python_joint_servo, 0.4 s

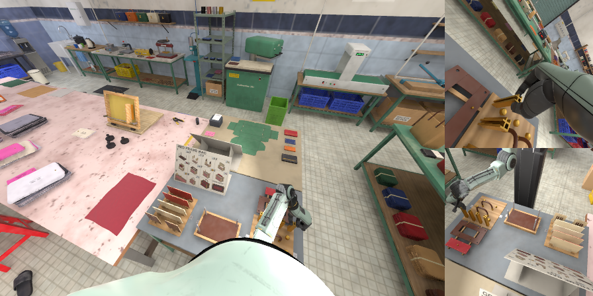R joints 13 14 80 -40 -95 65, 513 -236 120, -26 -2 -97, 6 -100 0, 6, tips 19 37 148, 21 72 150, 8 53 83, -13 49 74. Torso joints 835. Base. Head 23 46. Camera 104 31 1009, 64 27 -72, 39 -92 0
arm.servo_j([0.234, 0.248, 1.404, -0.692, -1.655, 1.126])
arm.gripper.move(0.006)
arm.move_thumb(0.019, 0.037, 0.148)
arm.move_index(0.021, 0.072, 0.150)
arm.move_middle(0.008, 0.053, 0.083)
arm.move_ring(-0.013, 0.049, 0.074)
torso.move(0.835)
base.move(0.000, 0.000, 0.000)
head.move(0.401, 0.798)

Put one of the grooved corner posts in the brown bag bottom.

arm.servo_j([0.234, 0.249, 1.477, -0.697, -1.714, 1.078])
arm.gripper.move(0.000)
arm.move_thumb(0.021, 0.048, 0.145)
arm.move_index(0.023, 0.062, 0.147)
arm.move_middle(0.008, 0.053, 0.078)
arm.move_ring(-0.013, 0.050, 0.069)
